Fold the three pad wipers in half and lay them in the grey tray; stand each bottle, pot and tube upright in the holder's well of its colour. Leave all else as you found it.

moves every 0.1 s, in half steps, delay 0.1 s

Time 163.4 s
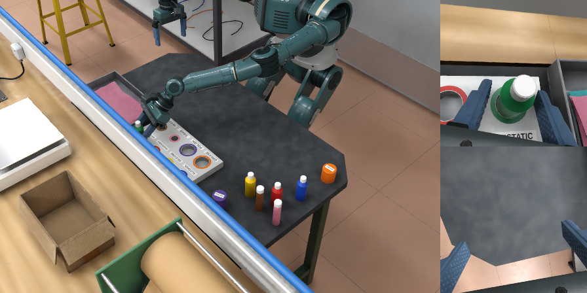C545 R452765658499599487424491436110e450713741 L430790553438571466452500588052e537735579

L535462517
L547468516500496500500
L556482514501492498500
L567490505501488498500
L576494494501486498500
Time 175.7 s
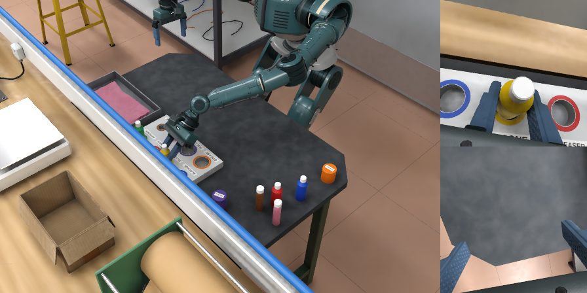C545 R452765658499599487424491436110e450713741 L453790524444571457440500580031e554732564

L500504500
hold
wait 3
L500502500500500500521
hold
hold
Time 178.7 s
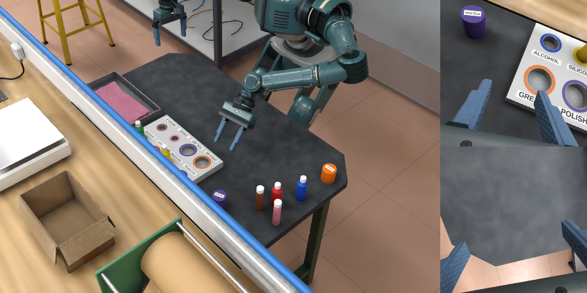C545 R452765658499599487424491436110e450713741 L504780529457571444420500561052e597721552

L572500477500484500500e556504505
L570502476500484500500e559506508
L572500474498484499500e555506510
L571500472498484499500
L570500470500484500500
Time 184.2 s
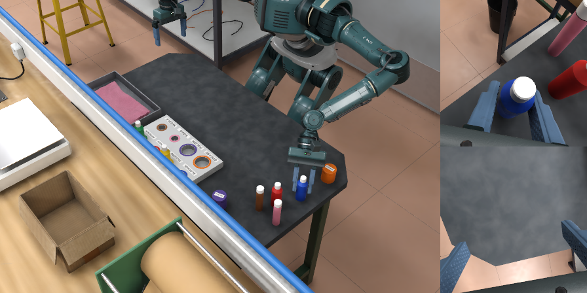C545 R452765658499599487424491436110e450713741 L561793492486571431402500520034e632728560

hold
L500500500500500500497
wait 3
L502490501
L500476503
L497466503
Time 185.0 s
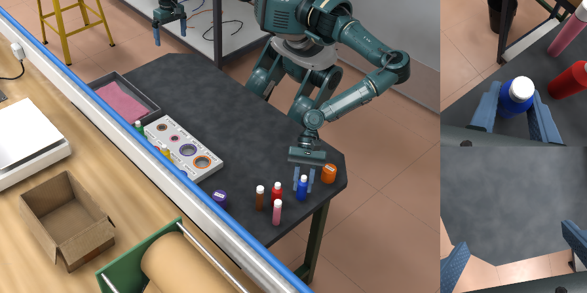C545 R452765658499599487424491436110e450713741 L561791492486571431402500520031e632728560

L493464505498502499500
L480466517498508499500
L466472531500512500500
L449478541500514500500
L441484544500514500500
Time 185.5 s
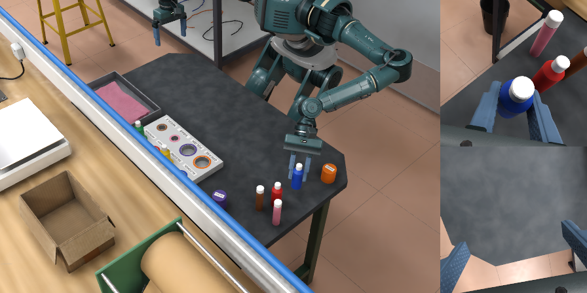C545 R452765658499599487424491436110e450713741 L556783497482570432404500526031e634728561

L441490544500514500500
L444494539500514500500
L443496533500512500500
L441498529503512500500e460484485
L438498526502514501500e458484485
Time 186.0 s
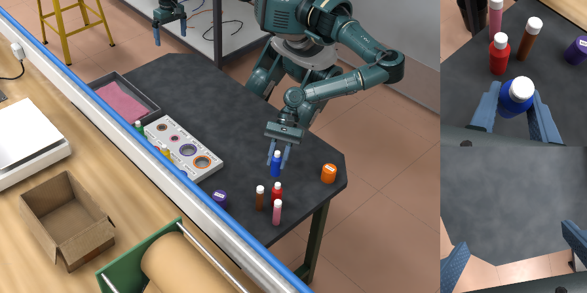C545 R452765658499599487424491436110e450713741 L540781507473571434407500538031e627726558

L437496522500514500500e452486485
L436500519500512500500
L432498515500512500500
L430498514500512500500
L430498514500514500500
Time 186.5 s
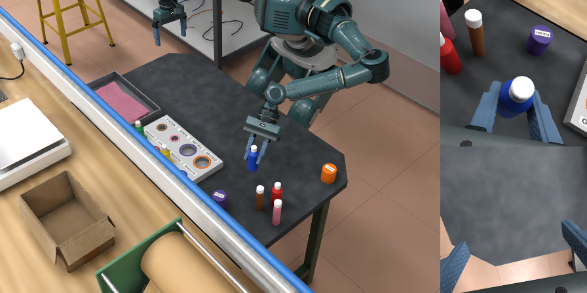C545 R452765658499599487424491436110e450713741 L522780512466571438413500549031e614722554

L430498511500514500500
L433500508500512500500
L435500505499512502500e447492497
L434498504499514502500
L435498502500512500500
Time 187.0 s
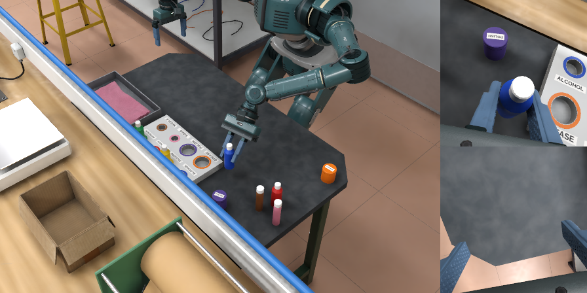C545 R452765658499599487424491436110e450713741 L503780514458571443419501559031e599721552

L434502497500510500500
L431500491502510501500
L428500489502510501500
L428502486499510502500
L429502487499510502500
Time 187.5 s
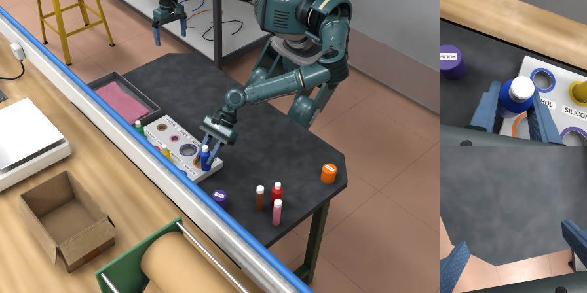C545 R452765658499599487424491436110e450713741 L484780512453571448426500567031e583721553

L434504488500510500500e438506518
L440504491500510500500
L450504497499510502500
L463508500499508502500
L477514502
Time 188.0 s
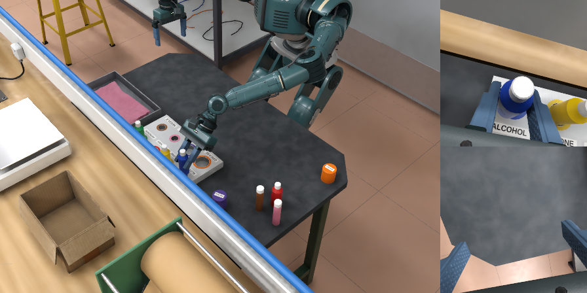C545 R452765658499599487424491436110e450713741 L468782510448571452432500573031e567725557

L485516503
L492512504
hold
hold
hold
hold
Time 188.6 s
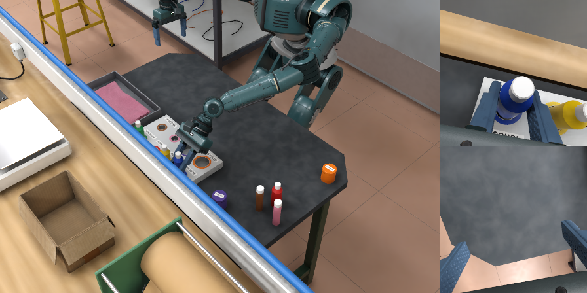C545 R452765658499599487424491436110e450713741 L466784511448571452433500574031e563727559

hold
L501498498
hold
L501498498
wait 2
L500504500
L499508502
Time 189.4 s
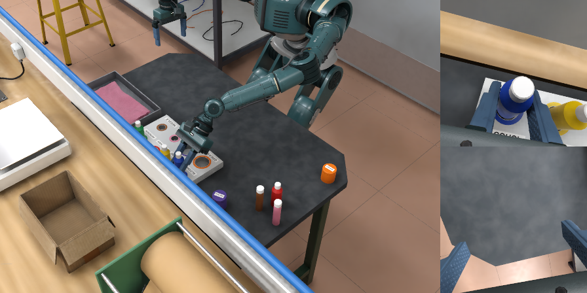C545 R452765658499599487424491436110e450713741 L466784510448570452433500574031e563727559

L499510502
L500508500
L500508500
L502510501
hold
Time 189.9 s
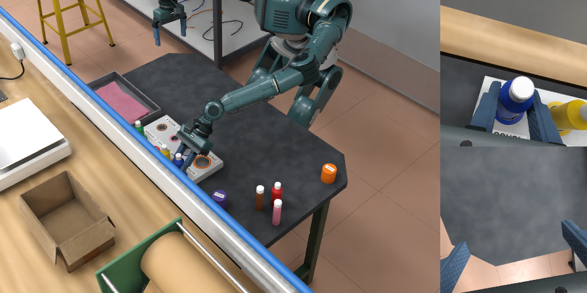C545 R452765658499599487424491436110e450713741 L466786510448570452433500574031e563728559

L500502500
hold
hold
L499506502
L500512500
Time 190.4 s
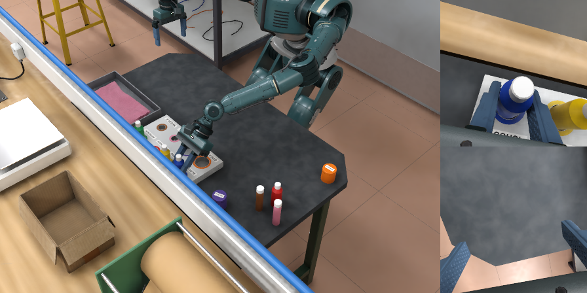C545 R452765658499599487424491436110e450713741 L466787510448570452433500574031e563729559

L500514500
L500512500
L499510502
L500508500
hold
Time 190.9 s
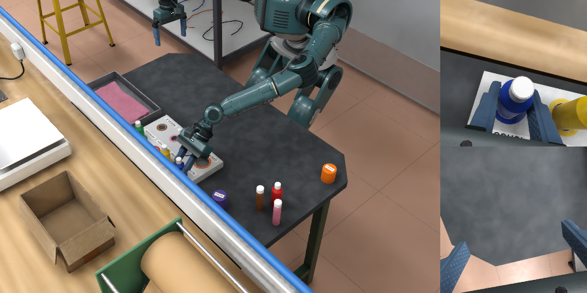C545 R452765658499599487424491436110e450713741 L466790510448570452433500574031e562730559

hold
L502504501501500498521
hold
hold
hold
hold
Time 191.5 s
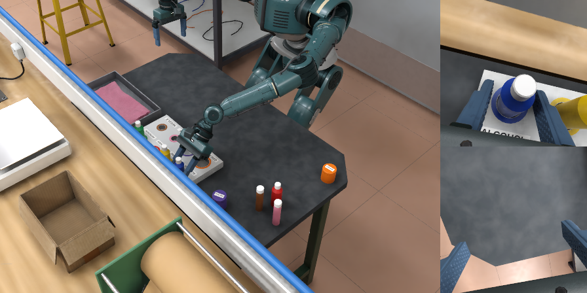C545 R452765658499599487424491436110e450713741 L466791511448571452433500574052e562731559

hold
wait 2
L506490505
L512480510
L521466518
L527460523
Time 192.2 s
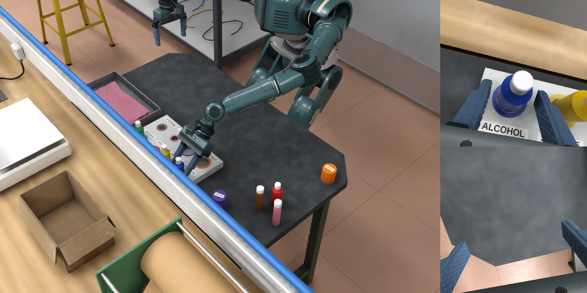C545 R452765658499599487424491436110e450713741 L467788512448571452433500574052e564729559

L538466527500498500500
L546478529500496500500
L557488525500494500500e554478486
L567494517501494498500e559482487
L576496509501494498500e569488487
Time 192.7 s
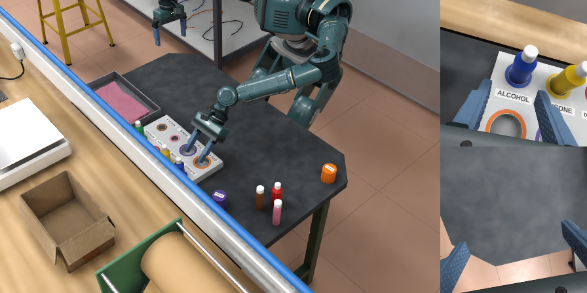C545 R452765658499599487424491436110e450713741 L480781519449570450430500572052e577722554

L584496503500494500500e577494490
L586496497500494500500e579496494
L587498490501492498500
L587498484501492498500
L585498480500494500500
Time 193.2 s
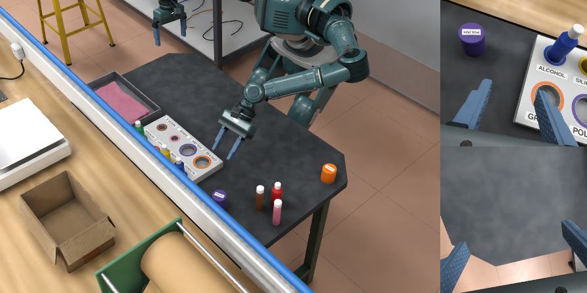C545 R452765658499599487424491436110e450713741 L503780519453571448426500567052e598720552

L578498477500494500500
L570500473500494500500
L566502469500494500500
L563502467500494500500e554504514
L562502464
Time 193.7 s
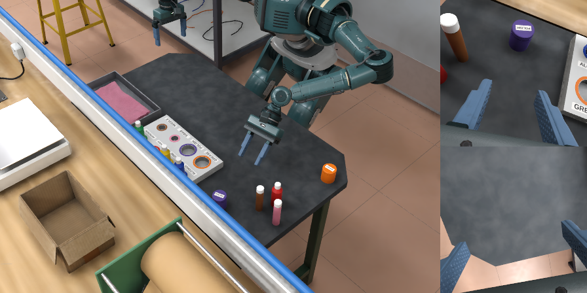C545 R452765658499599487424491436110e450713741 L523780512455571445422500563052e617723555

L563502459500496500500
L564504455500494500500
L561504452
L554506454500496500500
L546506458500496500500
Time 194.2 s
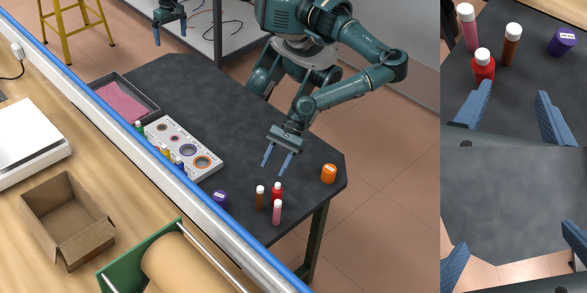C545 R452765658499599487424491436110e450713741 L540781501458571443420500560052e630726559

L534504466
L522502474498498499500
L512500486
L504500495
hold
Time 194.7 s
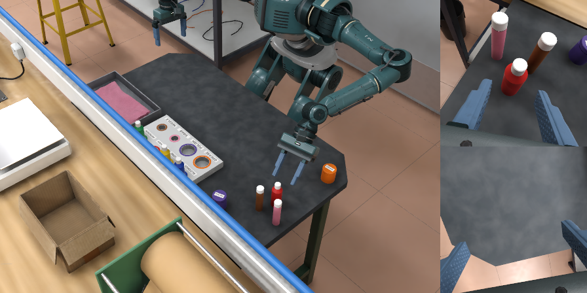C545 R452765658499599487424491436110e450713741 L547782494459571442419501558052e633727561

hold
hold
hold
L499500502
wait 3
L497504497
L495508493
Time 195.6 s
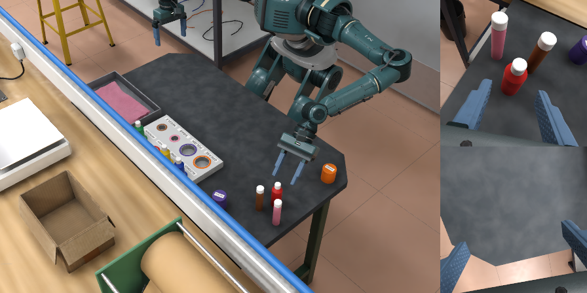C545 R452765658499599487424491436110e450713741 L547782494459570442419501558052e633727561

L493514489
L492518488502500501500
L489520485
L486522483e471492488
L487524481
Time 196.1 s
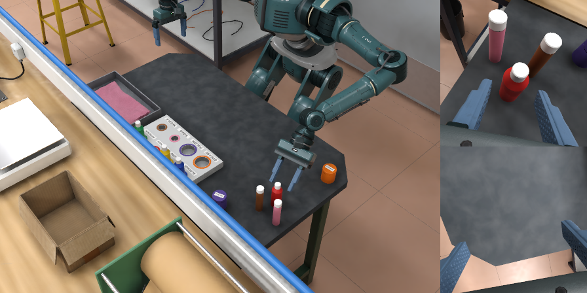C545 R452765658499599487424491436110e450713741 L544787490459571443419500558052e628726558

L487522481
L487522484
L489518485
L492512491
L495510493
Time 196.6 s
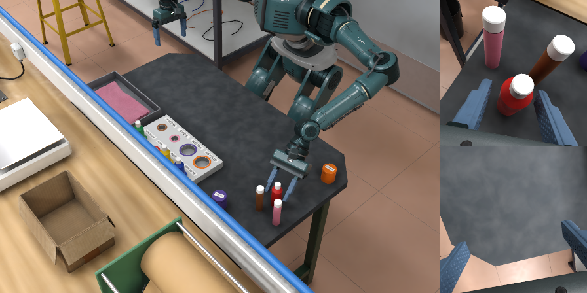C545 R452765658499599487424491436110e450713741 L541792486459571443419500558052e622726556

hold
hold
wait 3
L501500498
hold
hold
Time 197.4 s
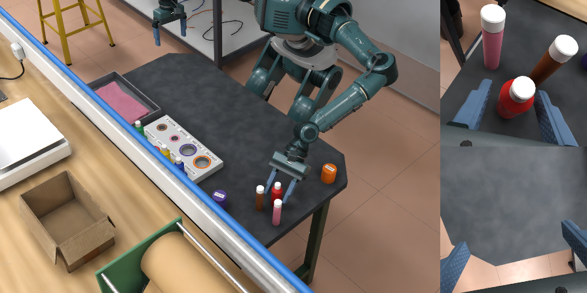C545 R452765658499599487424491436110e450713741 L540793486459571443419500558052e621726556

hold
L500500500500500500497
hold
hold
L500500500500500500497
hold
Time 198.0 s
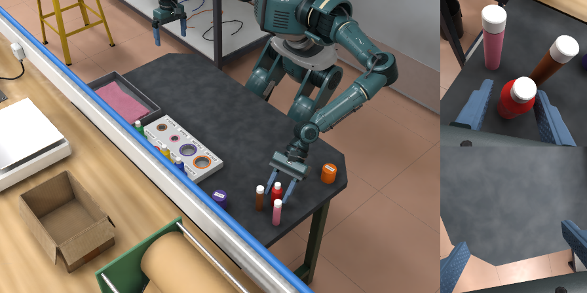C545 R452765658499599487424491436110e450713741 L540793486459571443419500558046e621727556

L500500500500500500497
hold
L500500500500500500497
hold
L500500500500500500497
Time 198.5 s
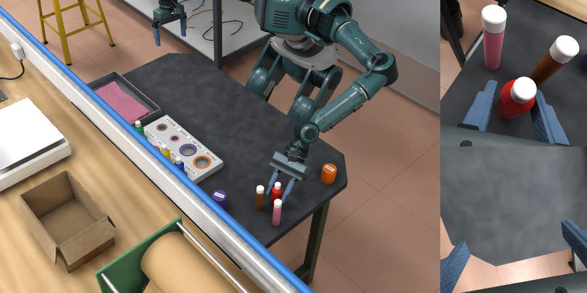C545 R452765658499599487424491436110e450713741 L540793486459571442419500558040e621727556

hold
L500500500500500500497
hold
L500500500500500500497
hold
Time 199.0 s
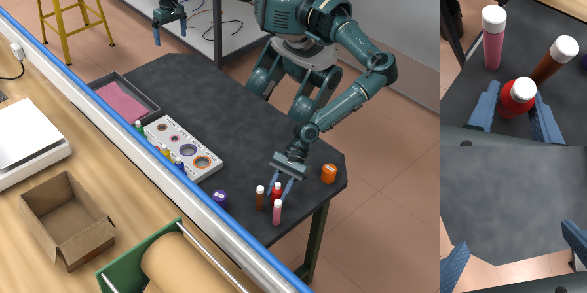C545 R452765658499599487424491436110e450713741 L540793486459571443419500558031e621727556

L500500500500500500497
hold
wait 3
L502488501
L502476501
L497466503
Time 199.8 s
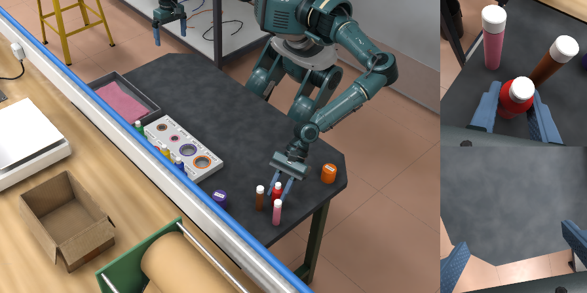C545 R452765658499599487424491436110e450713741 L541792486459571443419500558031e621726556

L494462508501502498500
L483466523
L470472538502504501500
L459478552
L452484559500504500500
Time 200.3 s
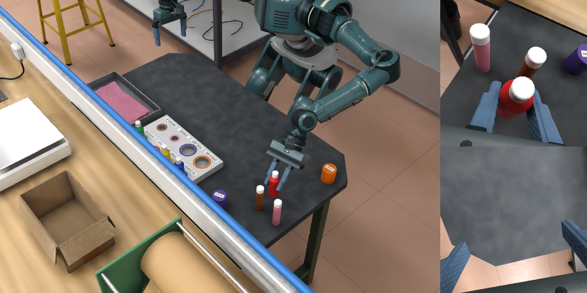C545 R452765658499599487424491436110e450713741 L537783490458571444420500560031e623725556

L451490558500504500500e481488494
L453494552500506500500e477486493
L451496548500506500500
L450498544500506500500
L447498541500506500500
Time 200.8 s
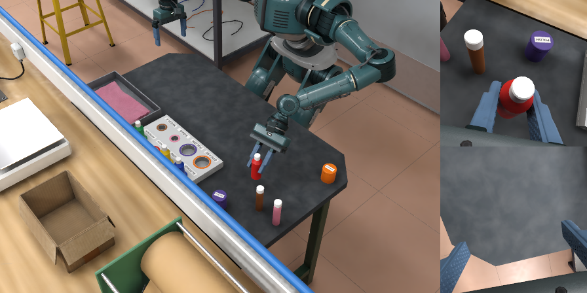C545 R452765658499599487424491436110e450713741 L524781505455571446422500563031e618722555

L444498539500506500500
L440498536500506500500
L440498533500506500500e446490493
L440498533500506500500e446484496
L437496533500506500500e444490497
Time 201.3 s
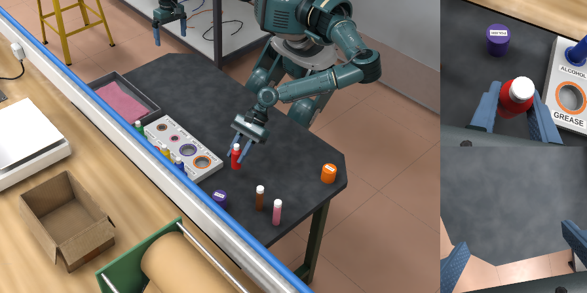C545 R452765658499599487424491436110e450713741 L508780515453571448426500567031e606721553

L439498535500506500500e443494499
L440500533500506500500
L440500533500506500500
L439500535500506500500
L439500538500506500500
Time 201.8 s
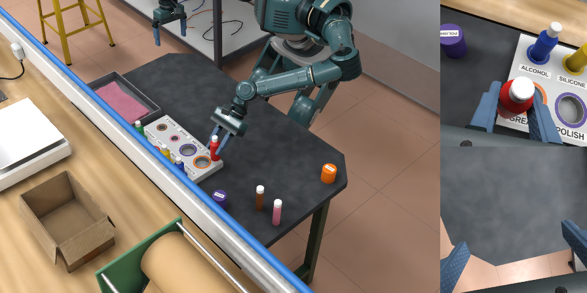C545 R452765658499599487424491436110e450713741 L492780524450571451430500571031e590719552

L441500542502506501500
L440498543502506501500e446498511
L440500543500508500500e443496515
L438498539499508502500e445500516
L440500536500506500500e445502519
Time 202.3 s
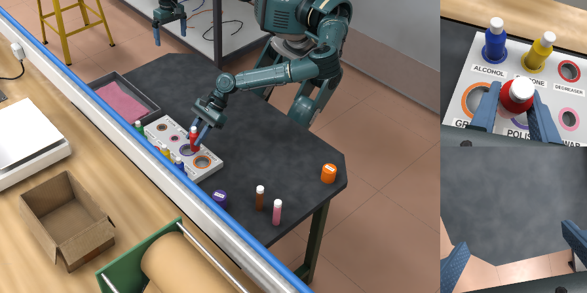C545 R452765658499599487424491436110e450713741 L475780535447571454434499575031e575719555

L440500533500506500500e445500521
L443498527499508502500e452506519
L443498515499508502500e453508521
L443502502500506500500
L437504488500504500500
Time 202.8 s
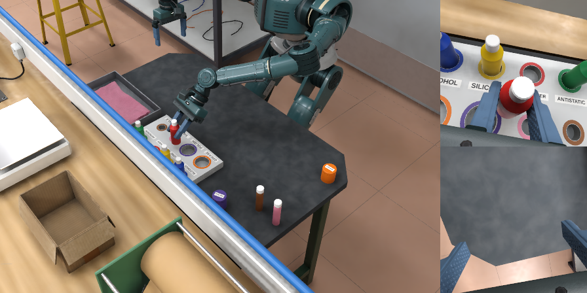C545 R452765658499599487424491436110e450713741 L459779542444571457439500579031e561720561

L434506478500504500500
L443508480500504500500
L457510489
L471516497499502502500
L483518501
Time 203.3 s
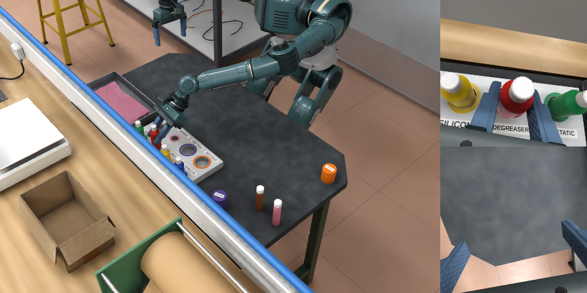C545 R452765658499599487424491436110e450713741 L444782538443571460442500581031e547727569

L493512502
hold
hold
hold
L498502499
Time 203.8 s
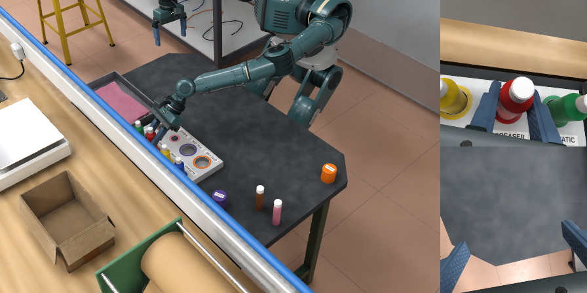C545 R452765658499599487424491436110e450713741 L441784539442571460443500582031e545729571

L498506499
L498508499
L500508500
L500510500
L500510500
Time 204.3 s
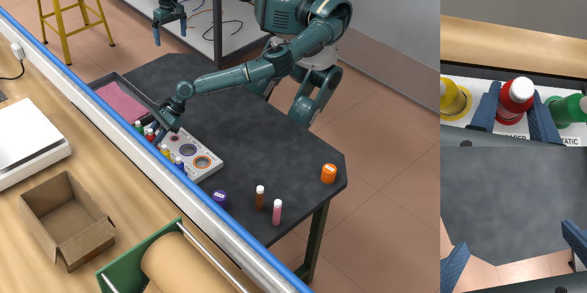C545 R452765658499599487424491436110e450713741 L441786538442571460443500582031e545730571

hold
hold
hold
L500506500
L500512500
L500514500
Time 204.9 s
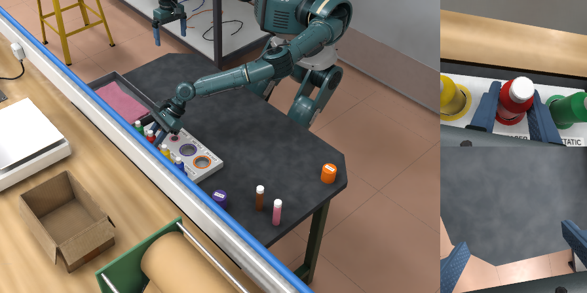C545 R452765658499599487424491436110e450713741 L441788538442571460442500582031e544731571

L500512500
L499510502
L499506502
L502504501
hold
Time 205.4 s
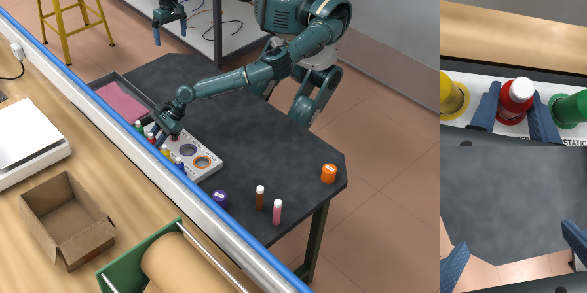C545 R452765658499599487424491436110e450713741 L441791538442571459442500582031e544733572

hold
L500504500
hold
L500504500501500498515
hold
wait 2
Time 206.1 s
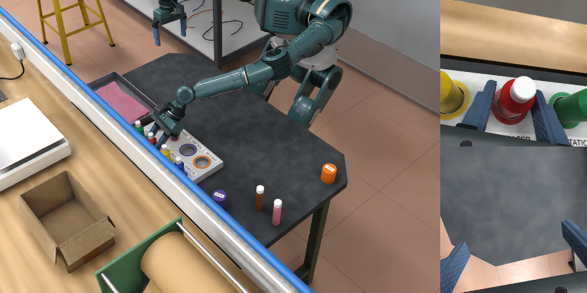C545 R452765658499599487424491436110e450713741 L441791538443571460443500582045e544733572

hold
hold
L508488506
L517476511
L527460518
L536452523
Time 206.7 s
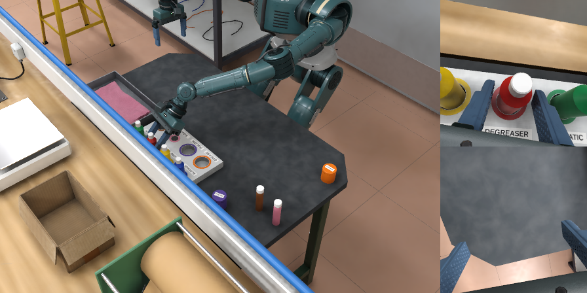C545 R452765658499599487424491436110e450713741 L443788540442571460443500582046e546730570

L540452527
L543460526e541456477
L550478519500496500500
L558494510500492500500
L568506495501490498500
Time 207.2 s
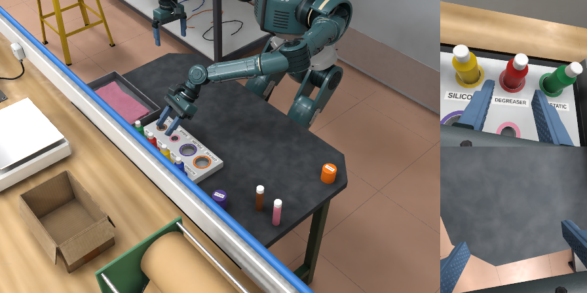C545 R452765658499599487424491436110e450713741 L454778546442571459442500581046e557719563

L574506481501490498500
L581506469500490500500
L585506462500490500500e575494474
L587506456501492498500e576494478
L584506451501492498500e575496483
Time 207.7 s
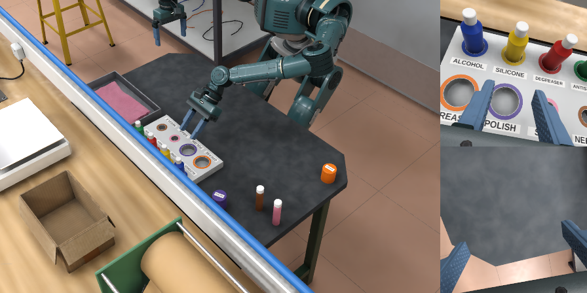C545 R452765658499599487424491436110e450713741 L474779541446571454434500575046e574718556

L578506448500490500500
L571504447500490500500
L565502448500488500500
L560502448500488500500
L559502446498488499500e545504499
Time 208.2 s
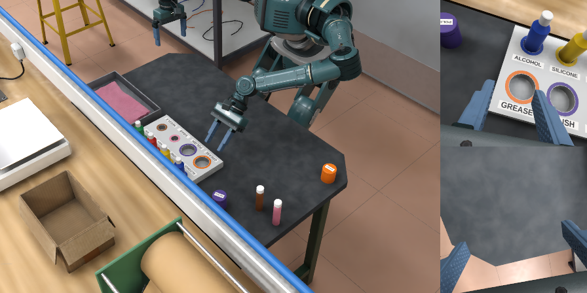C545 R452765658499599487424491436110e450713741 L495780527451571449428499569046e593719552

L559502443500486500500e546498502
L559500443500486500500
L559502443500486500500
L559502443500488500500
L559502440500488500500
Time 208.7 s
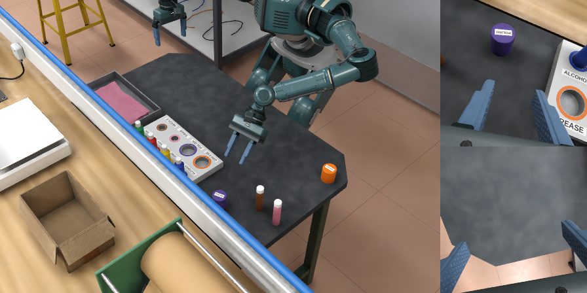C545 R452765658499599487424491436110e450713741 L511781512457571444420499560046e605720553

L557500439498488499500
L557500439498486499500e527502505
L551500443500488500500e520500504
L544500451500490500500e517498504
L534502463500492500500
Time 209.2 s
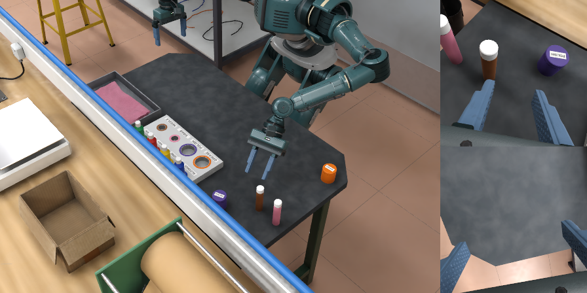C545 R452765658499599487424491436110e450713741 L527781497464571439414499550046e614722554

L522500474500494500500
L512500486
hold
L500500500
hold
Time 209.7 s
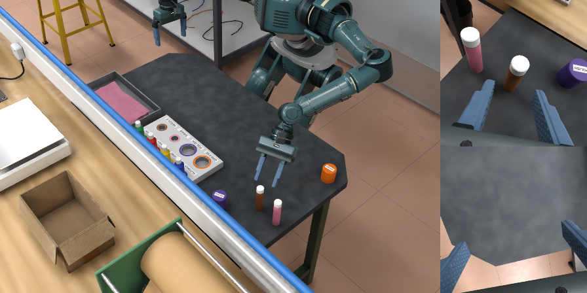C545 R452765658499599487424491436110e450713741 L533781490467571438412500547046e616722554

hold
L497504497
L495508493
L493512489
L492516485
L490520484
L490522481
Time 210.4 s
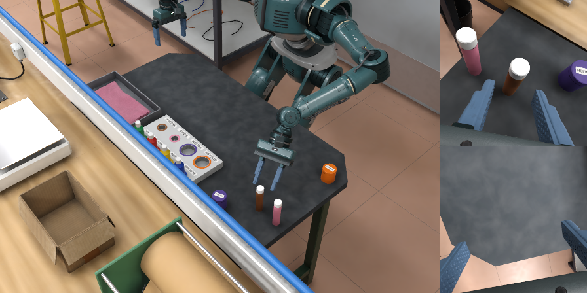C545 R452765658499599487424491436110e450713741 L531784488467571438412500547046e613723554

L488522480
L488524480
L490520481
L490518484
L493512486
